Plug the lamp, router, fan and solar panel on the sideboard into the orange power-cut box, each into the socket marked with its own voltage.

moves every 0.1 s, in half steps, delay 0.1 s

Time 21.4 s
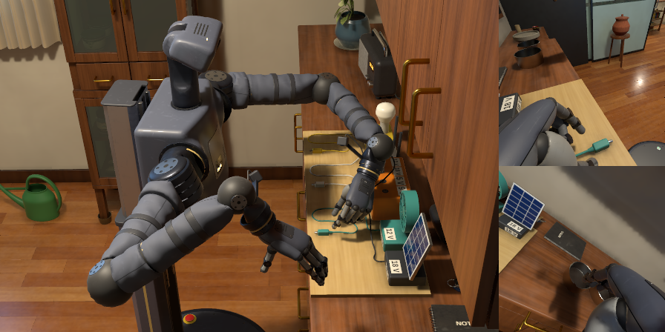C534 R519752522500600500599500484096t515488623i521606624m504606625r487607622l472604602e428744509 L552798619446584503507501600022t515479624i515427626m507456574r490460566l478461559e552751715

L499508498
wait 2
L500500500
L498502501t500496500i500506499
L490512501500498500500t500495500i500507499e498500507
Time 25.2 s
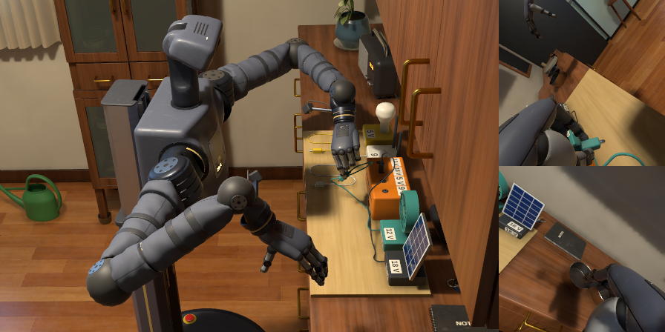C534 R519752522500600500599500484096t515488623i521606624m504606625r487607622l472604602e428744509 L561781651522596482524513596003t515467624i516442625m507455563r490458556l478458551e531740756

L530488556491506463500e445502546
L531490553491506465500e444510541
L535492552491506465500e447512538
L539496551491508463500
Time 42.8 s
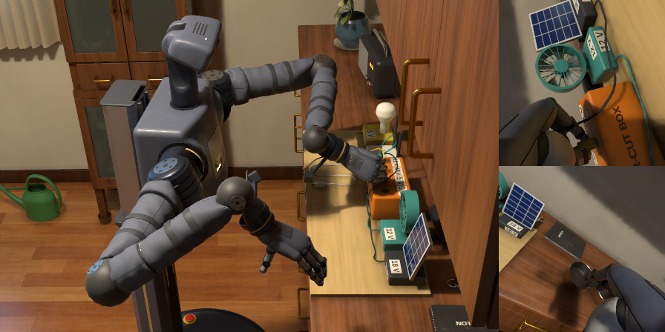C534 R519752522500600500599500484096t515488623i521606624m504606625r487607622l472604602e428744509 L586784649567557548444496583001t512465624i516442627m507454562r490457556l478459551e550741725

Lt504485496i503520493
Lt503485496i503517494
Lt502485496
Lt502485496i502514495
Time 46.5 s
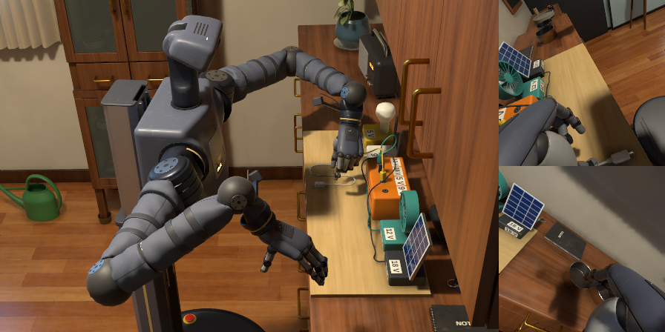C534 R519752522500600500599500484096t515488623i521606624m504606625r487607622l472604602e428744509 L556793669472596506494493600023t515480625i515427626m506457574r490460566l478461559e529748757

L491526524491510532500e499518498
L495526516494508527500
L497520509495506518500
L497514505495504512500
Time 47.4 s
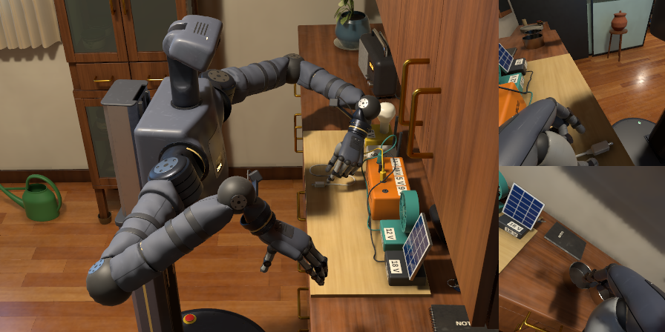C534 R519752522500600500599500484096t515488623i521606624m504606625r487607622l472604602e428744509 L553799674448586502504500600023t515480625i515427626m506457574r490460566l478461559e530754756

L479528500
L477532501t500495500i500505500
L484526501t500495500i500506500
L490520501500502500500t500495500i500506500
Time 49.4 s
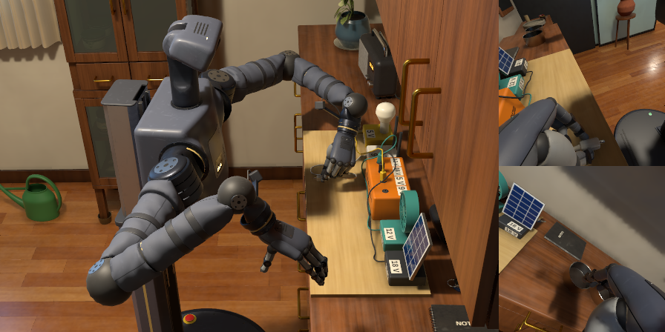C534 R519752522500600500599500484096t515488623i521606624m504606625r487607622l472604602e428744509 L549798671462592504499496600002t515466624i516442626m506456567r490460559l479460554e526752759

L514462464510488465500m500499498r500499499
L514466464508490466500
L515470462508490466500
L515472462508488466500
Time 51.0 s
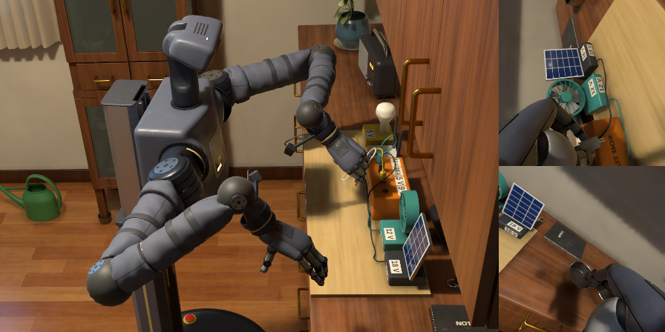C534 R519752522500600500599500484096t515488623i521606624m504606625r487607622l472604602e428744509 L570778640552579533456491590003t516466625i516442626m506455563r489458556l478459552e550733724

L541498477508488464500t501487496i502512496
L543502484508490466500t501485495i503514495l501500499
L539506496509492470500t501487496i502512496r500499499
L532508507507492475500t501486496i502514495
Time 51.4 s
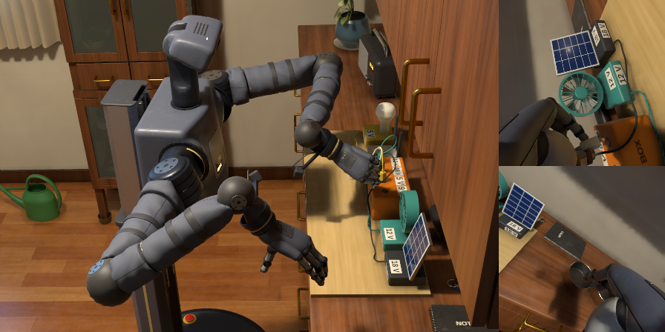C534 R519752522500600500599500484096t515488623i521606624m504606625r487607622l472604602e428744509 L579776635567561543448498585002t517466624i516442626m506455563r489457556l478458551e553733712

L525508513505494484500t500488496i501512495
L520508517504498492500t500492498i501508497
L512504511501500497500
Lr500500501l500500501
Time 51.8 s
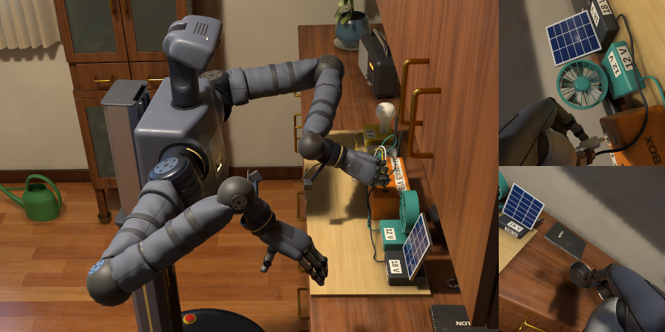C534 R519752522500600500599500484096t515488623i521606624m504606625r487607622l472604602e428744509 L585778637572550548444501583003t516466625i516442625m506455563r490457556l478458551e553734711

L500500500
hold
hold
L500508500506500505500e501492496
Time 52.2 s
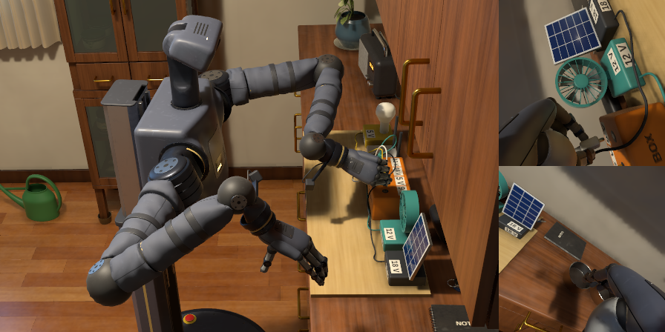C534 R519752522500600500599500484096t515488623i521606624m504606625r487607622l472604602e428744509 L586778637572550548444501583003t516467625i516442626m506455563r490457557l478458552e553734711

L498516501509500508500
L499516498
L499512498503500501500
L500508500
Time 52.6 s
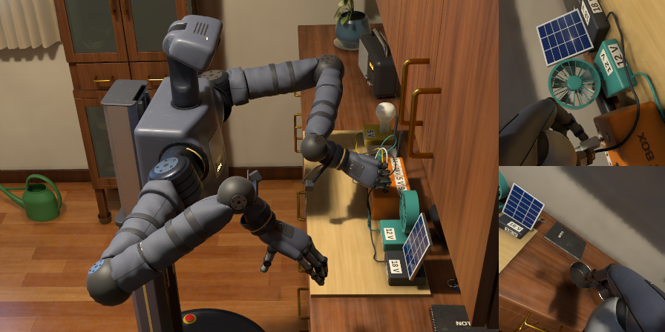C534 R519752522500600500599500484096t515488623i521606624m504606625r487607622l472604602e428744509 L586780637571550550444496583003t516467625i516442626m506455563r490457557l478458552e553734710

L499508503
L499510503
L499508503
L501506502t500490497i502510497
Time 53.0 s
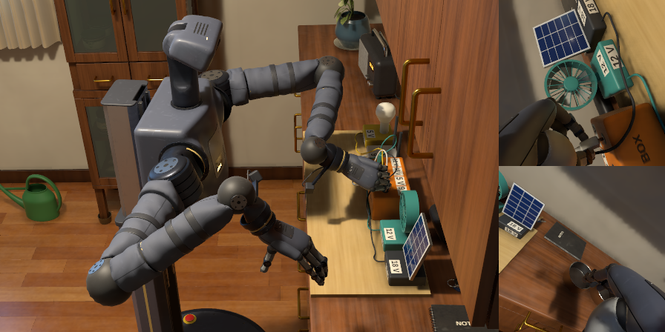C534 R519752522500600500599500484096t515488623i521606624m504606625r487607622l472604602e428744509 L586782637571550550444496583003t516467625i516442626m506455563r490457557l478458552e554735710

Lt500489496i502511496
L501504502501500502500t500487496i502513496r500500499
Lt501486496i502515495
Lt502484495i503517494l500500499
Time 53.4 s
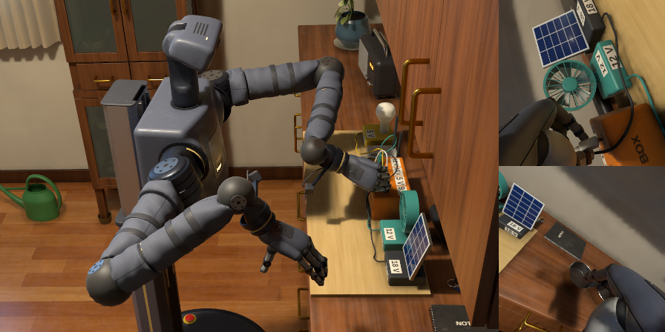C534 R519752522500600500599500484096t515488623i521606624m504606625r487607622l472604602e428744509 L586782637571550550444496583002t515466624i516442626m506455563r490457557l478458552e554735710

Lt502479492i504522491
L501506504t503472488i505529486
L500506506t504471487i506530485l501500500
L500508506
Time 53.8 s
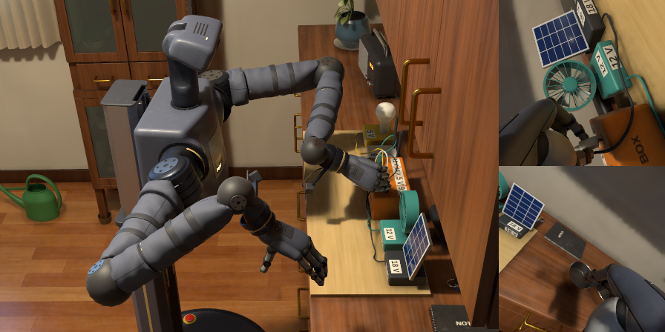C534 R519752522500600500599500484096t515488623i521606624m504606625r487607622l472604602e428744509 L586782637571550550444496583001t515464624i517442626m506455563r490457556l478458551e554735710

L499508504
L499510504
L500514506
L499518509
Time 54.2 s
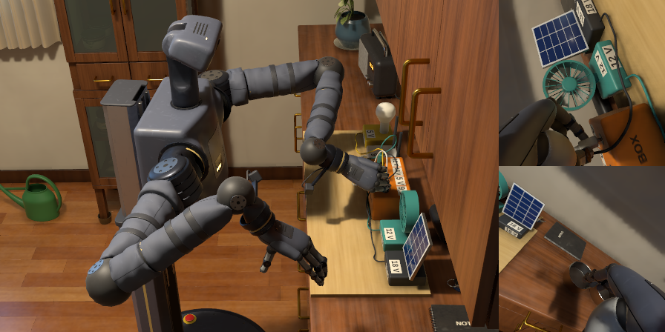C534 R519752522500600500599500484096t515488623i521606624m504606625r487607622l472604602e428744509 L585783638571550550444496583001t515464624i516442626m506455563r490457556l478458551e554736710

L499520511
L499524511
L500528513
L500528513
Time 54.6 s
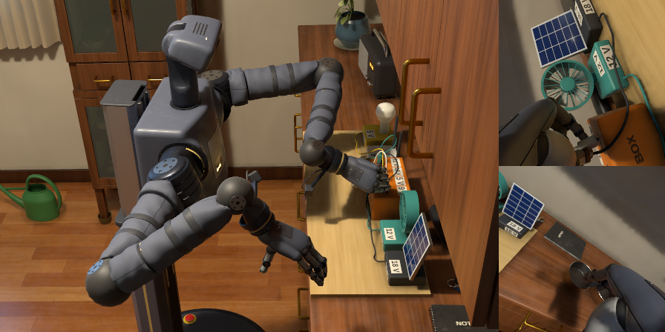C534 R519752522500600500599500484096t515488623i521606624m504606625r487607622l472604602e428744509 L585784638571550550444497583001t514464624i516441626m506455563r490457556l478458551e554737710

L500526515
hold
hold
L502522512
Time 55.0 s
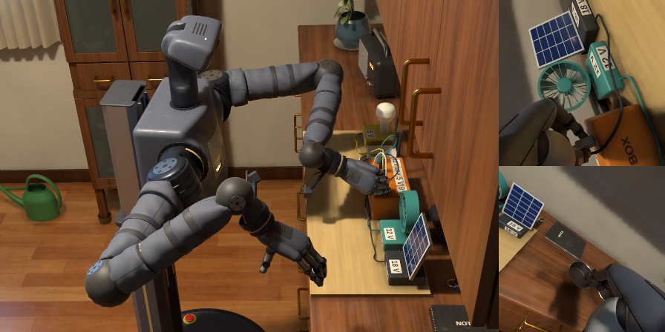C534 R519752522500600500599500484096t515488623i521606624m504606625r487607622l472604602e428744509 L585786638572549549445498583000t511462623i515439626m506455563r490457556l478458551e554738711

hold
L502518512t507477491i506531487
L504508507t506482494i505526490
L506496500t506486496i504523492
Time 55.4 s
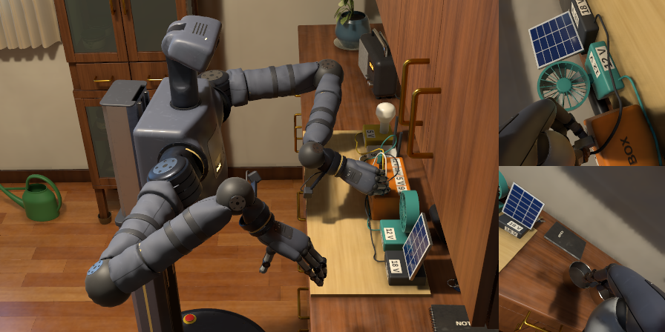C534 R519752522500600500599500484096t515488623i521606624m504606625r487607622l472604602e428744509 L585786638571550549445497583000t511461623i515438627m506455563r490457556l478458551e554738711

L508492498t505488496i504521493e501486496
L508492498t504489496i503518494
L504494499t503489497i502515495
Lt502489497
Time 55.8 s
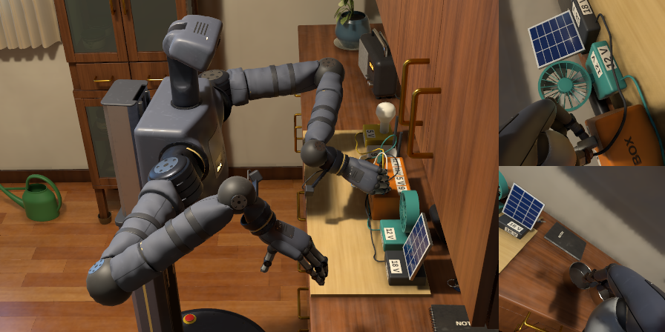C534 R519752522500600500599500484096t515488623i521606624m504606625r487607622l472604602e428744509 L586785638570551550444495583002t514465624i516441626m506455563r490457556l478458551e554736710

L503496501t502490497i502513496
Li502512496
Lt501490497
L503500501t500496499i500506498m500500502r500501502l500501501
L499500498t500506500i499494499m500501507r500501504l501502505
L484488490t500512500i499487499m500501506r500503507l501502507
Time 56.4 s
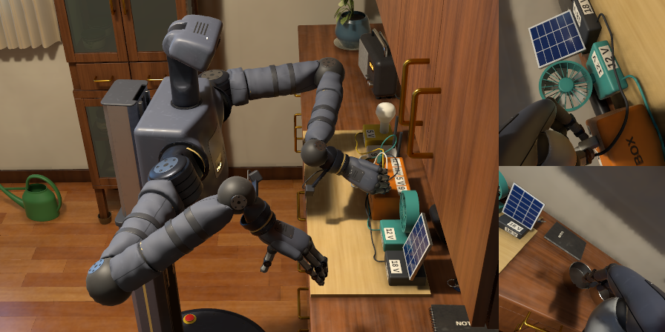C534 R519752522500600500599500484096t515488623i521606624m504606625r487607622l472604602e428744509 L586784638570550550444495583002t515466625i516441626m506455563r490457556l478458551e554736710

L468474479t500513500i499486500m500501508r500502507l501502506
L452462467r500501505l500501504
L444456461t500504500
L441454460t500501500m500500502r500500502l500500501
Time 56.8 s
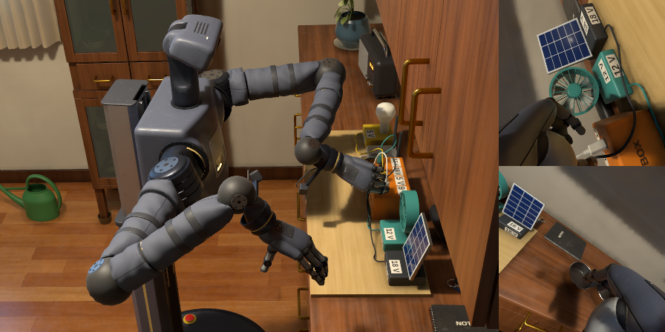C534 R519752522500600500599500484096t515488623i521606624m504606625r487607622l472604602e428744509 L580779633570551550444496583021t515479625i515428626m506457573r490460564l479461558e554734705

L444454461r500500501e497474444
L449456466e493470445
L458462471i500501500
L470472478
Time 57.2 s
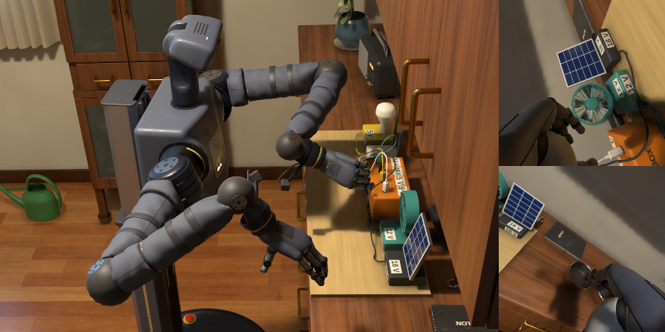C534 R519752522500600500599500484096t515488623i521606624m504606625r487607622l472604602e428744509 L568770625571550550444496583023t515480625i515427626m506457574r490460566l478461559e553729693

L481482487e493478477
L490492495e494478487
Le499492498
L500500500
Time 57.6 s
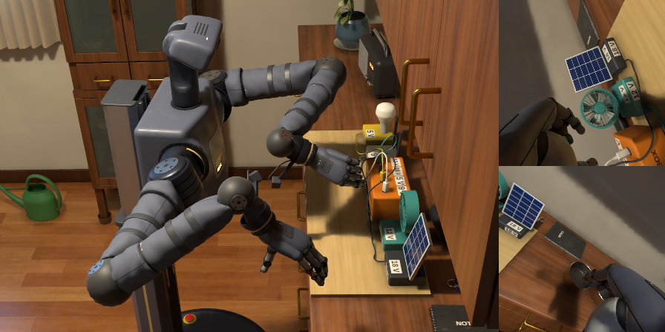C534 R519752522500600500599500484096t515488623i521606624m504606625r487607622l472604602e428744509 L564765622570550550444496583023t515480625i515427626m506457574r490460566l479461559e552725688

hold
hold
hold
hold
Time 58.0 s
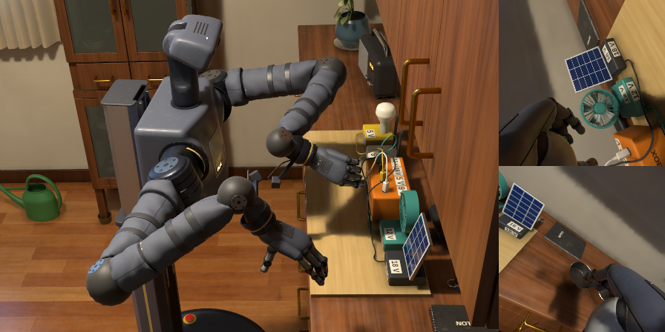C534 R519752522500600500599500484096t515488623i521606624m504606625r487607622l472604602e428744509 L564765622570550550444495583023t515480625i515427626m506457574r490460566l479461559e552725688

hold
hold
hold
hold
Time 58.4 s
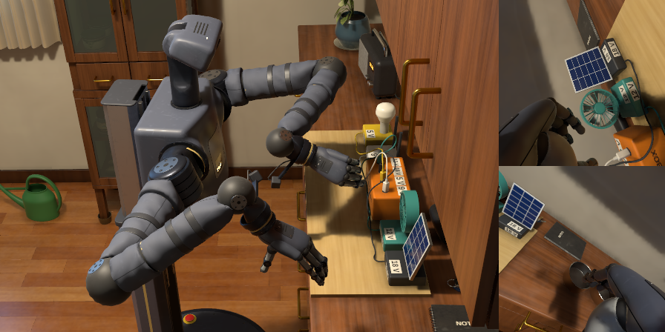C534 R519752522500600500599500484096t515488623i521606624m504606625r487607622l472604602e428744509 L564765622570550550444495583023t515480625i515427626m506457574r490460566l479461559e552725688

done
